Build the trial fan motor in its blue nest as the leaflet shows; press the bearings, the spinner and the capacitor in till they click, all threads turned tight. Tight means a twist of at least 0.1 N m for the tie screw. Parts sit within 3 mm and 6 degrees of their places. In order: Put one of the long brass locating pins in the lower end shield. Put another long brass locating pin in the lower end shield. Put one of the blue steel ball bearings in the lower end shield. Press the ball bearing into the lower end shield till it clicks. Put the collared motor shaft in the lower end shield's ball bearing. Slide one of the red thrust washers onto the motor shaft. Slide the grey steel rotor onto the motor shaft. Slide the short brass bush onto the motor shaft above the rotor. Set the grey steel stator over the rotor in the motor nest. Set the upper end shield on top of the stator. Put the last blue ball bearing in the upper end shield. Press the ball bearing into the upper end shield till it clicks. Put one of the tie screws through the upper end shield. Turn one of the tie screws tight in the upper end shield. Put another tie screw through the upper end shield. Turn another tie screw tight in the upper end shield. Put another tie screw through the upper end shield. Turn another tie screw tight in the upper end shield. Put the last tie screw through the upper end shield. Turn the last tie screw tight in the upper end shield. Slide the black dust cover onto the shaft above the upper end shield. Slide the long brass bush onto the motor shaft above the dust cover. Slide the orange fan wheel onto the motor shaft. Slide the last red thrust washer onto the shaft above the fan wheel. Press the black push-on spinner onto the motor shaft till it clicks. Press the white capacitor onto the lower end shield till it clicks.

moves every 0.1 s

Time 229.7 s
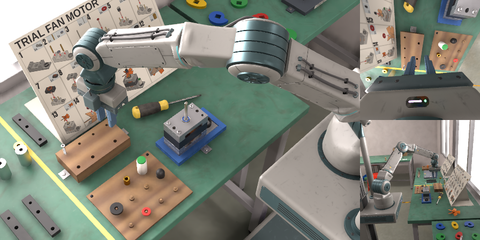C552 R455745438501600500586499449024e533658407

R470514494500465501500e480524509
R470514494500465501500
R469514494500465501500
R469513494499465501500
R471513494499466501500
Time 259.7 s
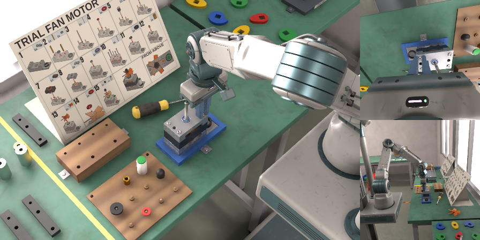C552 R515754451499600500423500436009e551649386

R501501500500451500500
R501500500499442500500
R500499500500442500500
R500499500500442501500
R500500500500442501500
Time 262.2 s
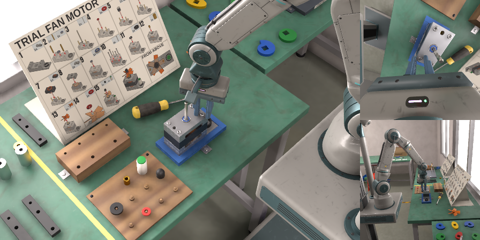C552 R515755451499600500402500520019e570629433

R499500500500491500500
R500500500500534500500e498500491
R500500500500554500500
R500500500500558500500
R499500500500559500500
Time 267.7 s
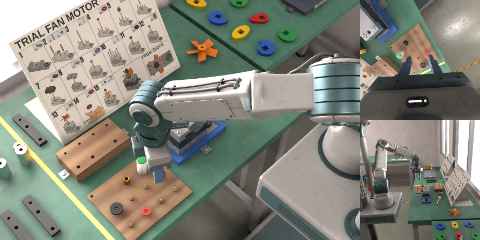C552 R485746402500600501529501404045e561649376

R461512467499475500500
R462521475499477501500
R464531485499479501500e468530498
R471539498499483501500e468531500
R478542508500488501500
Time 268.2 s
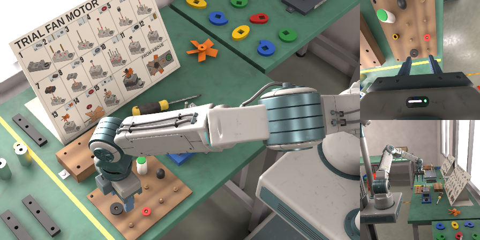C552 R466762393500600501563500422045e545663374

R486534511500493501500
R492523509499495501500
R496511504
R499503502
hold
hold
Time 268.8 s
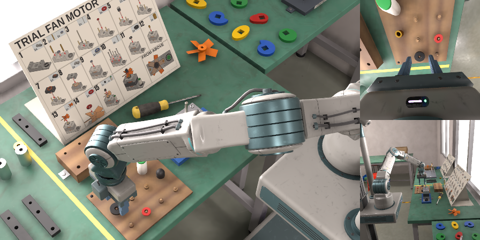C552 R463770396499600500568500426045e538669377

hold
hold
R499507500
R498514499
R498513499
R500508500
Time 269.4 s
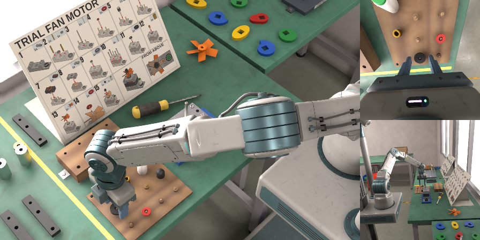C552 R462774396499600500568500426045e537672376

hold
R500501500
hold
R500500500501500500460
R500500500501500500460
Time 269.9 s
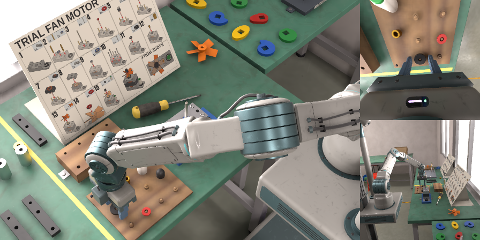C552 R462775396499600500568501426043e536672376

R500500500500500500469
hold
hold
hold
R501491501
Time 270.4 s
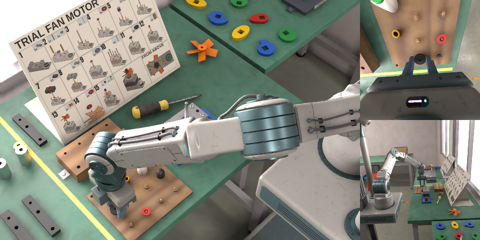C552 R462775396499600501568501426031e536672376

R503482503
R510475511
R517472521
R522472529
R525473533
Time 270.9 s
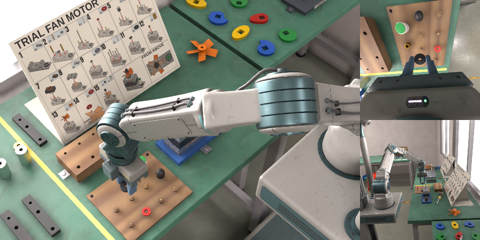C552 R470761406499600500568501426031e543661380

R527475534e517474512
R527475534
R527475533
R526475534
R526475534
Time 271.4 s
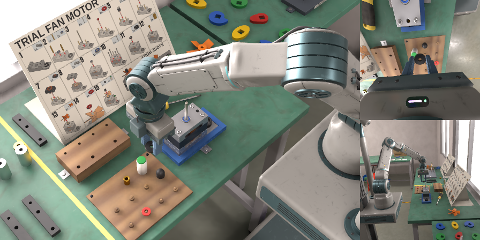C552 R485748424499600500567501426031e553646388

R526475534
R527475534
R527475534e521482516
R526479533
R525486531
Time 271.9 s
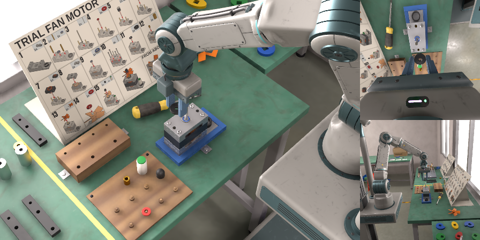C552 R500735442499600500567501426031e565635399

R519495525
R512502516
R506503507
R502502502
hold
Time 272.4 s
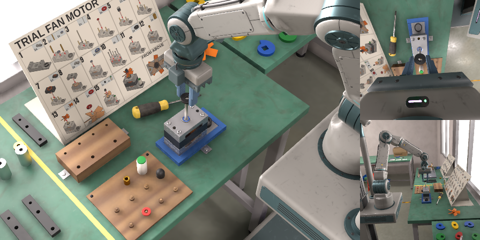C552 R505736448500600500567500426031e567633403

hold
hold
R500502500
R500504501
R499506501
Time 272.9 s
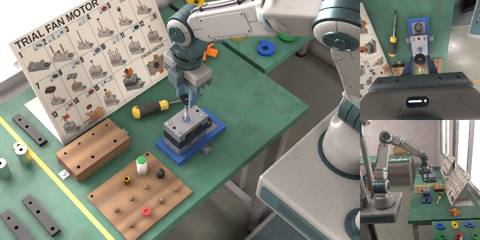C552 R505737448500600500567501426031e566633403

R499506500499500500500
R500505499
R500505500
R501505500
R500504500
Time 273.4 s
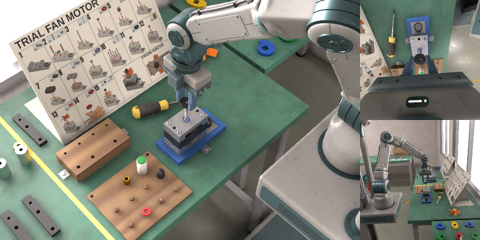C552 R505740448500600499567500426031e564634403

hold
hold
hold
R500510500
R500520500
R500528500
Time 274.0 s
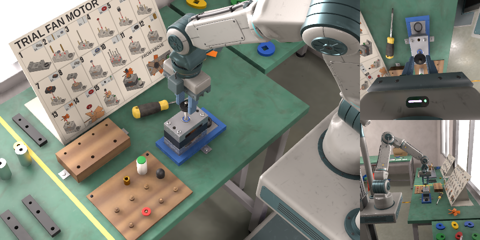C552 R505744448500600500567500426031e561636402

R500529500
R499522500
R500513500
R500505500
hold
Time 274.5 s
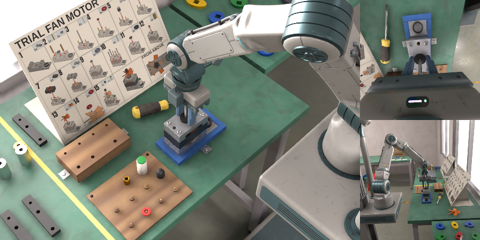C552 R505754448500600500567500426031e555640402

hold
R500500500500500500510
hold
hold
hold
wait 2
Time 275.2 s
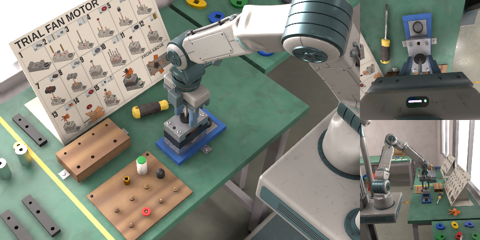C552 R505754448500600500567500426041e555640402

R500490500
R498480499
R491475491
R482478483
R471488474e495509482
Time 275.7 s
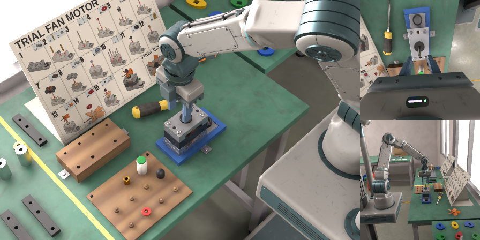C552 R499744443499600500567500426041e559637401

R464500468500500500488
R461512465
R463519467
R465526469
R467531470
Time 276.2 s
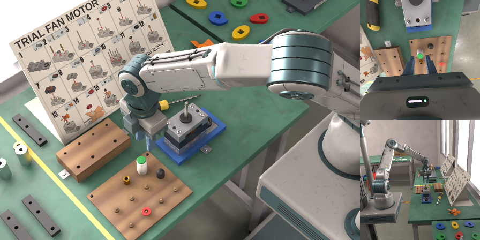C552 R478753425500600500568500426029e548649390

R471535473
R475534477
R481527483500500501500
R487519489
R494510496
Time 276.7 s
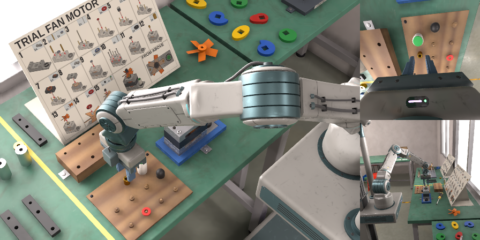C552 R468768415500600500568500426029e537663386

R498503499
hold
hold
hold
R501506500
R501511500
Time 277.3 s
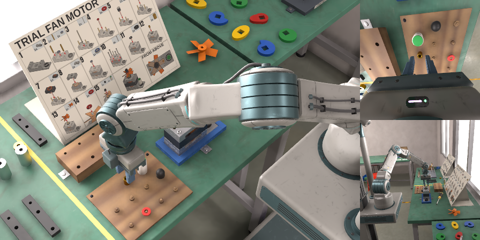C552 R468770415499600500568500426029e537664386

R500514501
R500514501e495510496
R500511500e496508496
R500506499
R500502500
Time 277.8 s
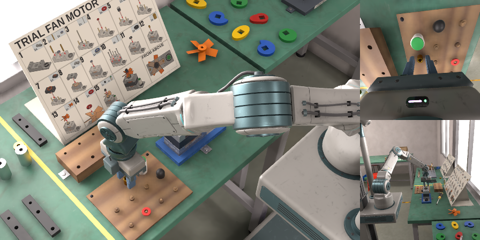C552 R467775415499600500568501426029e534668384

hold
hold
R500499500500500500471
hold
hold
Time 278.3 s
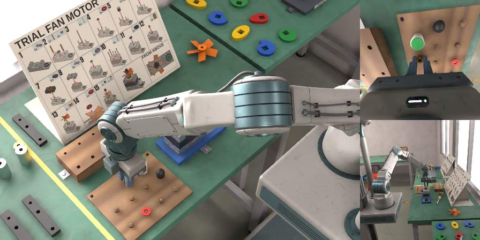C552 R467775415499600500568501426014e534668384

hold
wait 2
R501491501
R501481501
R504469503
R507461507
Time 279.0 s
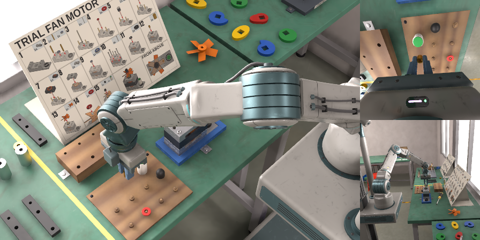C552 R468765416499600500568501426014e538663385

R514457513
R520459518
R524462521
R526465523
R528469526e524476512
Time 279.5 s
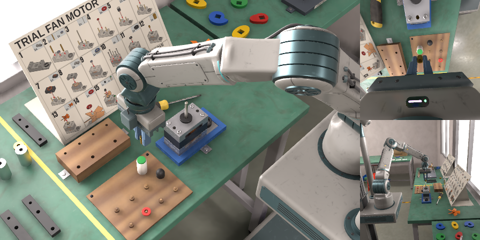C552 R481744427499600500567501426014e550647391

R530472528e524477513
R532477529500500500500e525478516
R534482531e524479518
R534488531e522482518
R531492529e519486517
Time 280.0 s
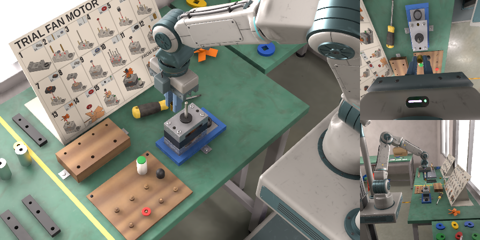C552 R499734443498600499567501426014e564635400

R524495522500500500500e514490513
R516498515
R508500507
hold
hold
R500500500
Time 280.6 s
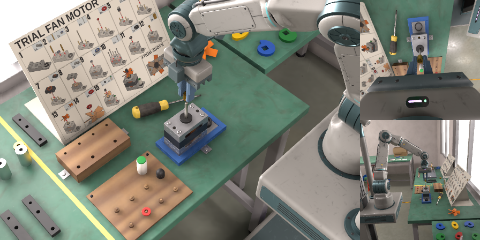C552 R505734448499600499568501426014e568632404

R500502500
R500504499
R500505499
R500506500
R500506500
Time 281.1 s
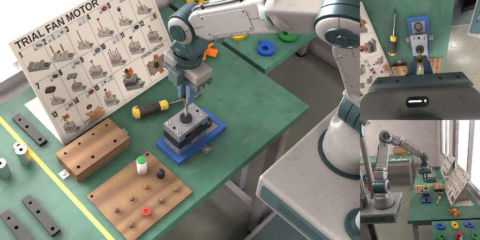C552 R505736448499600499567501426014e567633403

R500505500
R500505500
hold
hold
hold
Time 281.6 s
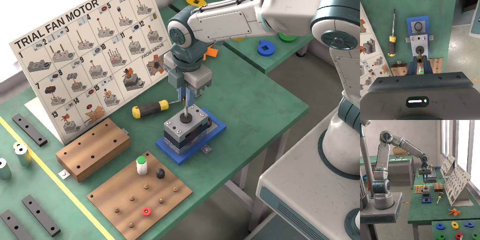C552 R505738448499600499568500426014e566633403

R500509500
R500518500
R500525500
R500526500
R500520500
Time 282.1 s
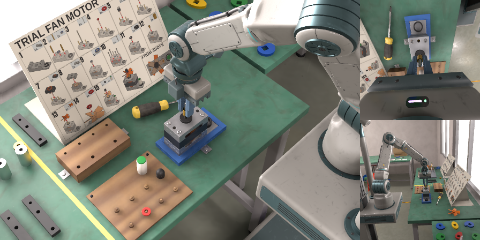C552 R505749448499600499568500426014e560637403

R500511500
R500504500500500500500
hold
hold
hold
R500500500500500500510
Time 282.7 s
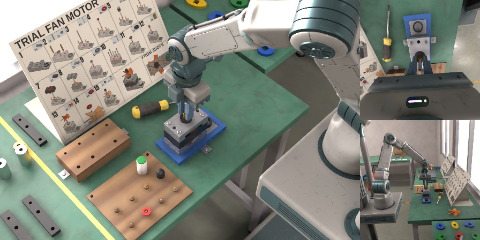C552 R505751448499600499567500426014e558638403

hold
hold
hold
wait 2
R501491500
R501479500
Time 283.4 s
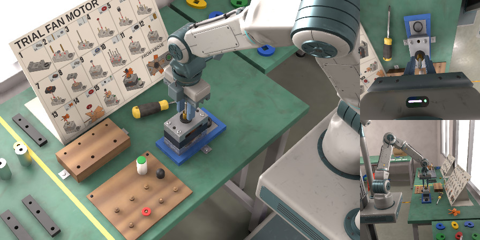C552 R505748448499600499567500426024e559637403

R500466500
R500460501e523488501
R501464504
R502475508
R503493521
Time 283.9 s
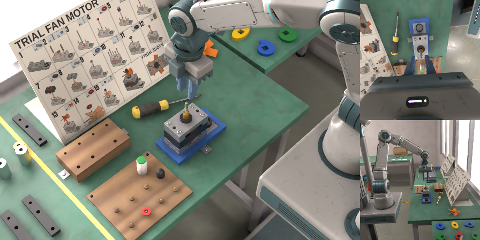C552 R505731450499600499568500426024e569632404

R505510534
R506519543
R507521546500500500515
R507522547
R507522546
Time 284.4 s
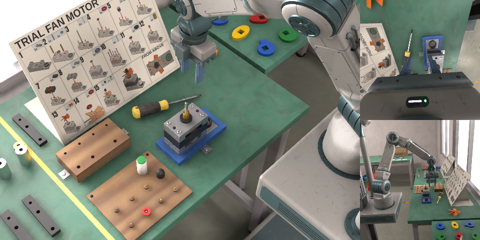C552 R509742474499600499567500426039e557636414

R507521546
R507521547
R507521547
R507522546
R507521546
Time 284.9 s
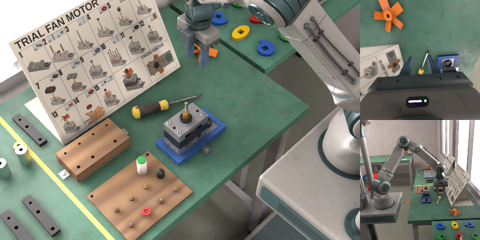C552 R513754499499600499568500426039e544645430

R507521546e480523533
R507521546501500500500e482525533
R507522546
R507521545
R507519542
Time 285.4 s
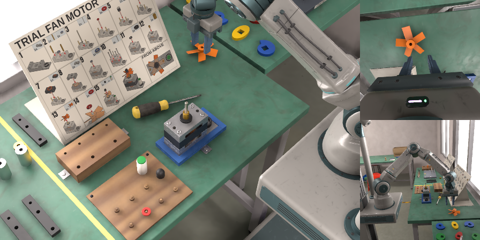C552 R518765524500600500568500426039e535658450

R505514532
R503509521
R502504510
hold
R500500500
hold
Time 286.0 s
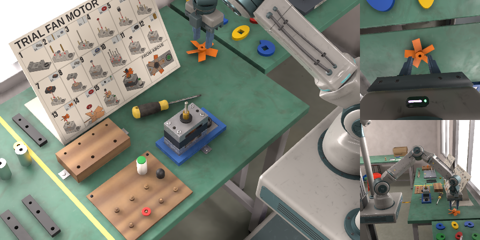C552 R519769532500600500568500426039e534664459

R500501500
R500507500
R500514499
R500514500
R500508500
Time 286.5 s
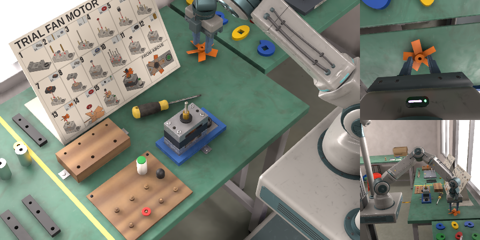C552 R519774532500600500568500426039e533666460

R500503500
hold
hold
R500500500500500499460
hold
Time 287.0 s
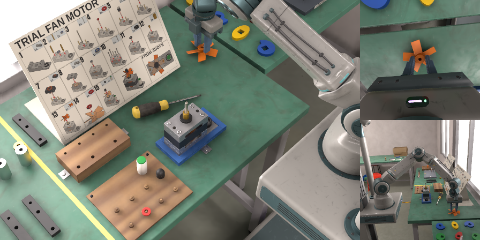C552 R519774532501600500568500426026e533666460

hold
hold
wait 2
R500490499
R500479497
R498469487500501500500
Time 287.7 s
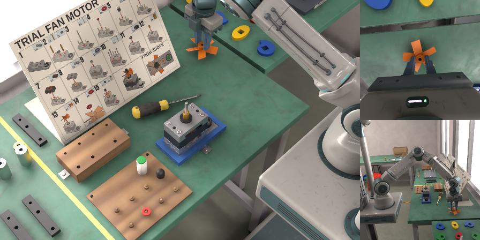C552 R519770531501600500568500426025e534664458

R496464475500502500500
R495462466500503500500
R495464461500503500500e511474461
R494467459500503500500
R493469456499503500500
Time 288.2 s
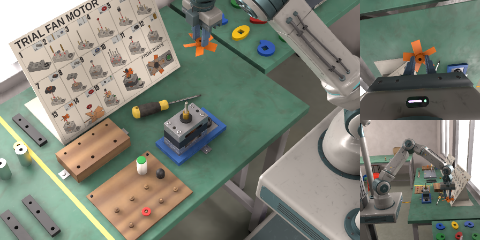C552 R516751513500600501564501423025e540649439

R493472455499503499500
R493475454500503499500
R493478452500503500500
R493480451500502500500
R493483450500502499500e522487468
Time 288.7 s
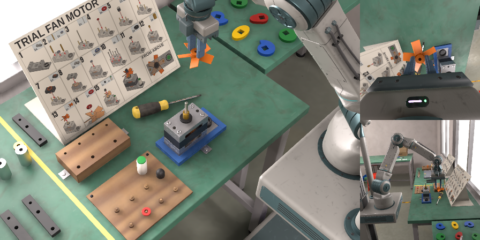C552 R511737488499600501560501420025e552638420

R492486449499502499500e521490470
R492489448499502500500e522491473
R492491449500502500500
R493494449500502500500
R493496452500502500500
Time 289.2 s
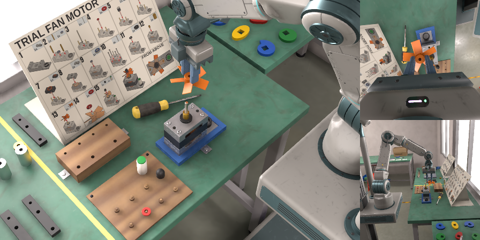C552 R507732460500600501556501417025e564634406

R495498464
R496499476499501500500
R498500488
hold
hold
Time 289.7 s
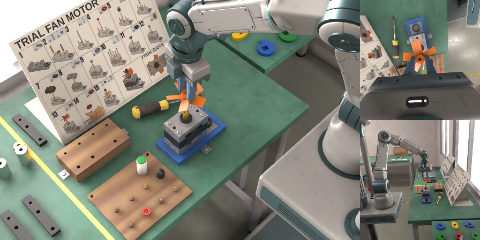C552 R505731448500600500555500416025e568633401

hold
hold
R500502500
R499504500500500501500
R499506500
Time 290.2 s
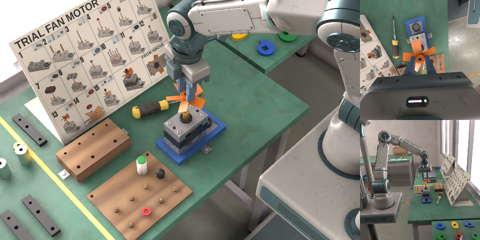C552 R504732448499600500555501416025e568633401

R500506500
R500506500
R500505500499500500500
R501505500
hold
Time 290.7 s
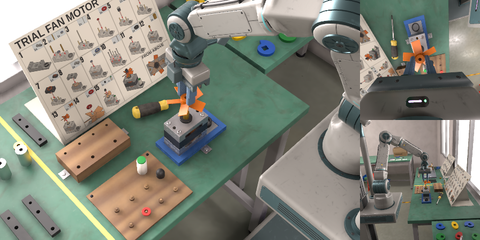C552 R505735448499600499555500416025e566634401

hold
hold
R500506500
R500512500
R499515500
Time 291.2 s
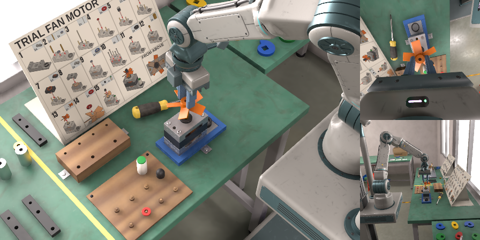C552 R505739448499600499555500416025e565635401

R500515500
R500511500
R500507500
hold
hold
